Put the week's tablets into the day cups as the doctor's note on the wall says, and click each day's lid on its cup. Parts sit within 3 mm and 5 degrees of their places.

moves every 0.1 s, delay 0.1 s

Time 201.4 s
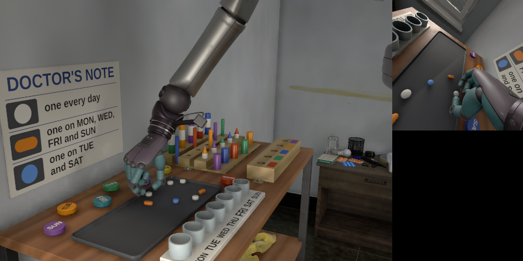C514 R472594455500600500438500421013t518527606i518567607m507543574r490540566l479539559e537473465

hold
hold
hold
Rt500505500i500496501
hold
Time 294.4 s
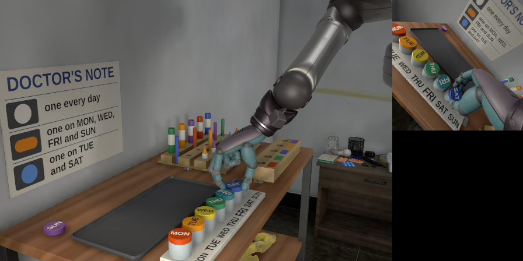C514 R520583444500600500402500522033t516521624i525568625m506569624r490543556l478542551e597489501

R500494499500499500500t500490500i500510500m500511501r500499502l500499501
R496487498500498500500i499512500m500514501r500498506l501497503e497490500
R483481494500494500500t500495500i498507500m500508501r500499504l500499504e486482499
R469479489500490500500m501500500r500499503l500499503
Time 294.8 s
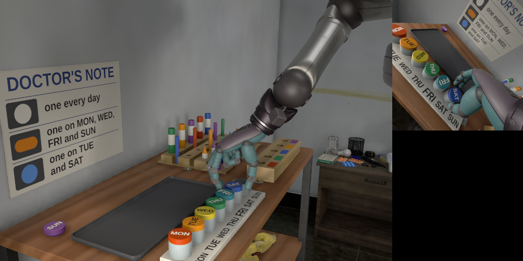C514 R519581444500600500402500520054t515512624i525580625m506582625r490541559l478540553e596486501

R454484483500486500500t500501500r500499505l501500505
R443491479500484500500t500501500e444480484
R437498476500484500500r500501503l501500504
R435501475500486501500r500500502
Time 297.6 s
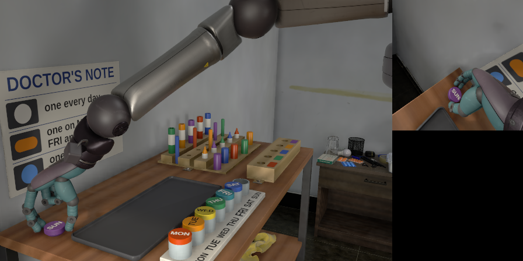C514 R432590414500600500400500510041t516518624i524575625m507574625r490540566l479539560e529493448

Rt499504500i500495500m500495500
Rt500504500i500495500m500495500
Rt500499500i500495500m500501500
Rt501508499i499496499m500496499
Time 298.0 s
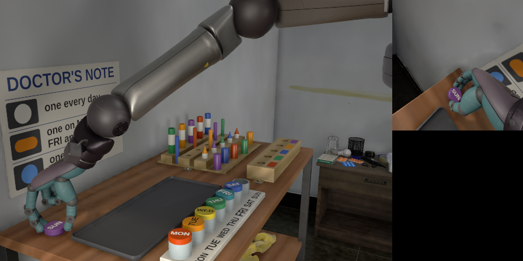C514 R432590414500600500400500510035t515520625i524569626m507570626r490540566l479539560e529493448

Rt502526493i498490497m499489496r500500498l500500498
Rt504540485i498483494m499482492r500500497
Rt503531490i498485496m499485495r500500497l501500497
R502498500t503531490i498484495m499484494r500500497
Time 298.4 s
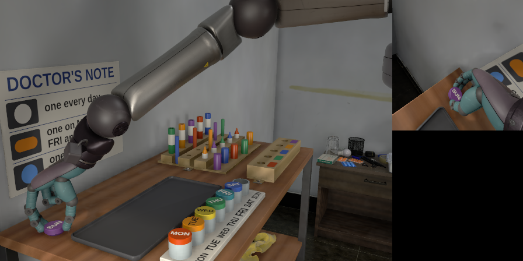C514 R432590414500600500400500510031t515523624i524568625m506569625r490540564l479539558e529493448

R504492502r500500497l501500498
R509486504500501500500r500500497l500500498
R522480510500502500500
R536479516500503500500r500500497l500500498e515472535
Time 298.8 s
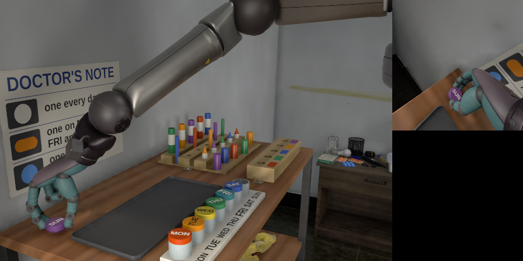C514 R434588415500600500401500510031t515523624i524568625m505569625r491540560l479539555e529491450

R551481523500504500500e523472546
R560485527500505500500t502533488i498484495m500483493r500501498l500501498e528476550
R565489530500505500500t503537486i498481494m500481492l500501498e533480550
R567491530500505500500t504541483i497479493m500479491r499501499
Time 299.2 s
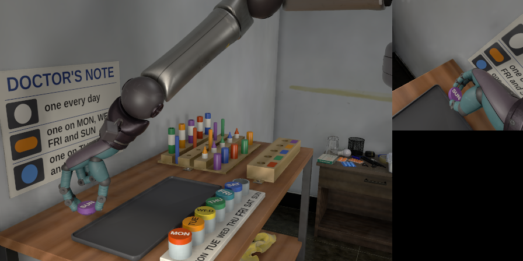C514 R449582422499600500401499515030t515523624i524568625m505569625r491540558l479540553e535482462

R568492530500505500500t504542481i497479492m500478490r499501499l500501499
R568493530500505499500l500501499e541487542
R569493530500505499500r500501499e544491540
R568493530500505499500e547490539
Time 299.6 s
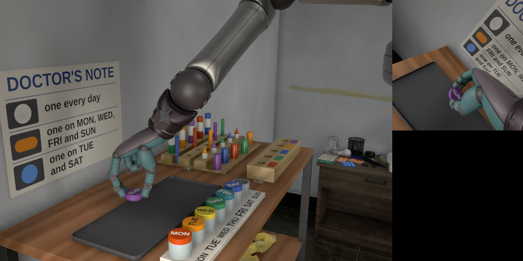C514 R473580432499600500402499521030t514523624i524567625m506569625r490541557l478541551e551476481

R568492530500505499500e549490536
R568492530500505500500r500502499
R568494530500505500500
R567493529500505500500e557489528
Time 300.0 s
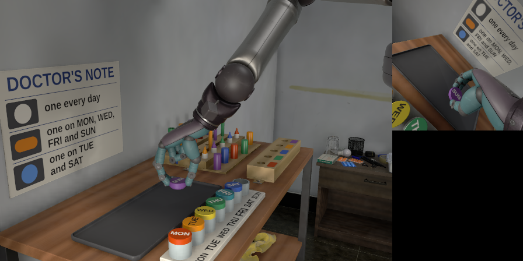C514 R495577442499600500404499527030t514523624i525567625m506569625r490543556l478542551e568473492

R567494529500505499500e559491524
R564495528500505499500e560490521
R558499526500505499500e557494517
R549503521
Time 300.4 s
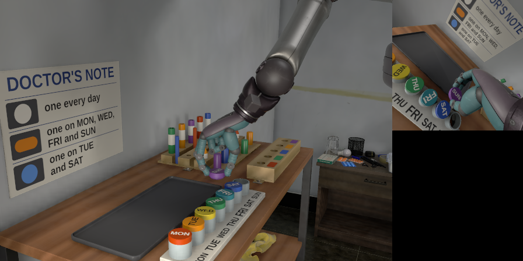C514 R514576450499600500405499531030t514523624i525567625m506569625r490543556l478542551e583471498

R536508515500503500500
R523511508
R512510504
hold
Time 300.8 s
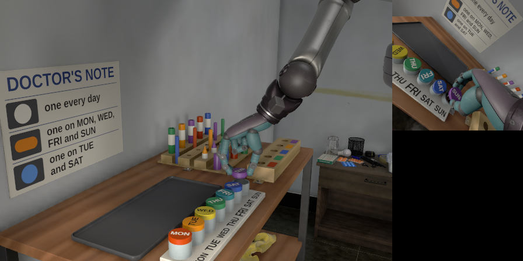C514 R525579455499600500406499534030t514523624i525567625m506569625r490543556l478542551e596472501

hold
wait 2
R500502498t506542481
R499504498
R499506498
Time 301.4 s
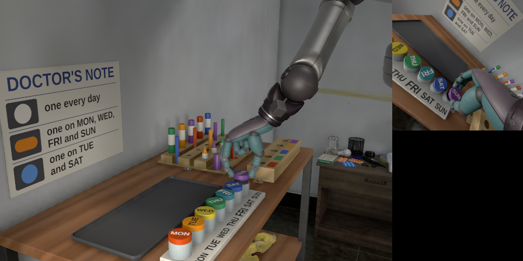C514 R526580455500600500406500535030t514523624i525567625m506569625r490543556l478542551e597474501

R500508499
R500510499
R501512499
R500514499e499516502
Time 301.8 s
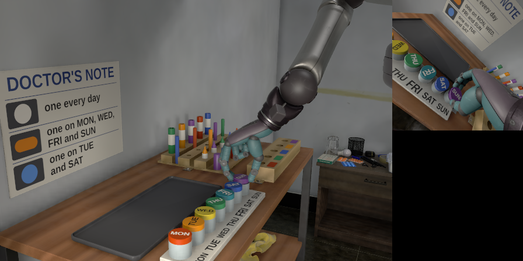C514 R525582455500600500406500535030t515523624i525567625m506569625r490543556l478542551e596476501

R501518499e500519501
R501518499e500518500
Re500515500
Ri497482494m499481493
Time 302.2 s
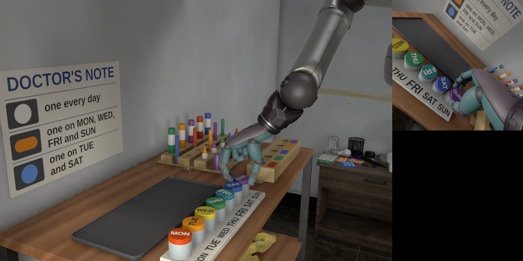C514 R525584454499600501406498534029t515522624i524565624m506567623r490543556l478542551e596478501

hold
hold
R502508501
R502502501
R501498501
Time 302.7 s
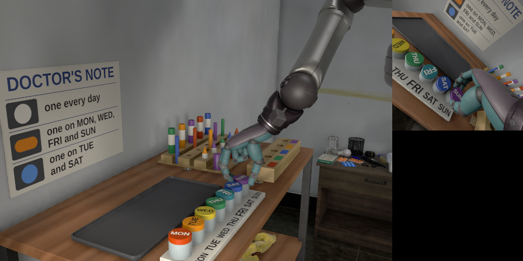C514 R525584454499600500406499534029t515523624i524565624m504568623r490543556l478542551e596477501

R501496500
R501496500
hold
hold
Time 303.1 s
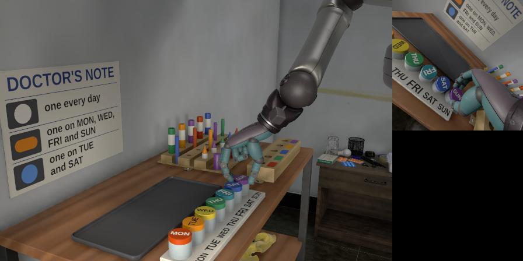C514 R525583454499600500406499534029t515523624i524566624m504568624r490543556l478542551e596476501

hold
R501499500t502523494i498490497m501489497
R501500500t499500500i500499500m500499500
Rt500498500i500502500m500502500
R501499500t500497499i500504500m499504500
R501495500t500491499i500511500m500511500r500499502l500499501
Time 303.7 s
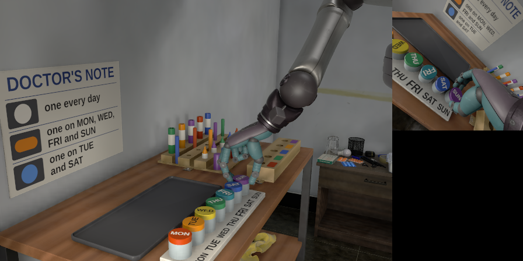C514 R525583454499600500406499535034t515520624i524568625m505570624r490543556l478542551e596476501

R501489499t500480500i500524500m501522501r500496503l501497503e501489500
R503477498t500485501i500518501m501515501r500499505l500498505e505480499
R505467498t500493500i499509500m501507500r500499504e507467498
R511458496r500501505l500500502e512459496
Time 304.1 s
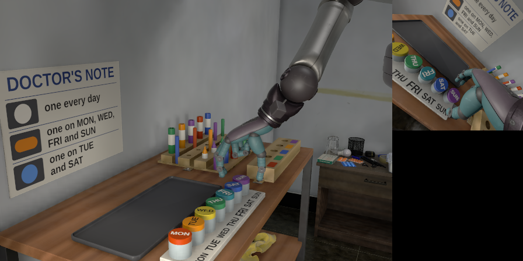C514 R526577454499600500406499535072t515503624i524590626m505589625r490541561l478539555e597471501

R517455494t500502500m501500500l501500502e516454494
R521459492r500500503e519459493
R522467492l500500502e518466493
R519477493r500499502l500500502e516476495
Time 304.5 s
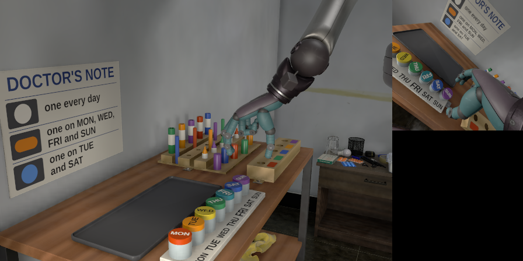C514 R531565453499600500406499535070t515504624i523589625m506589625r490541564l479539557e601460500

R514484495e512484496
R508491497e507491498
Re503495499
hold
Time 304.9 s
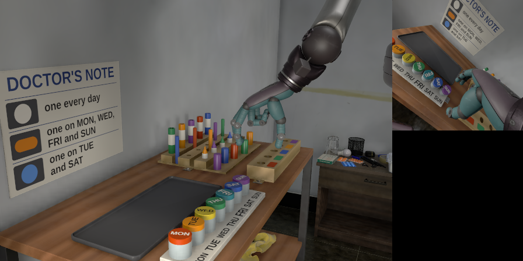C514 R535560451499600500406499535070t515504624i523589625m506589625r490540566l479539559e605454498

hold
hold
hold
hold
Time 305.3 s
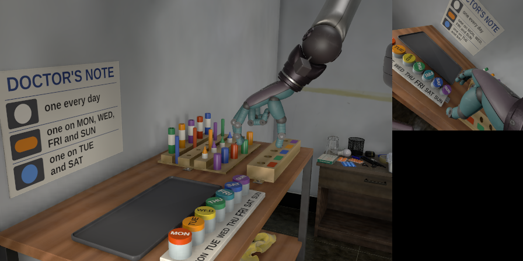C514 R535560451500600500406500535070t515504624i523589625m506589625r490540566l479539559e605453498

hold
hold
hold
hold
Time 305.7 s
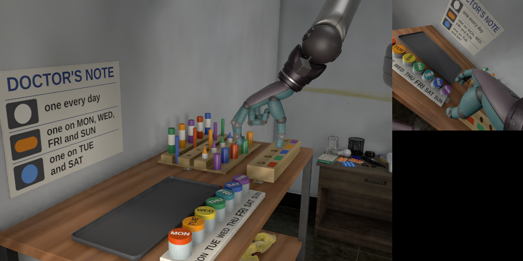C514 R535560451500600500406500535070t515504624i523589625m506589625r490540566l479539559e605453498

done
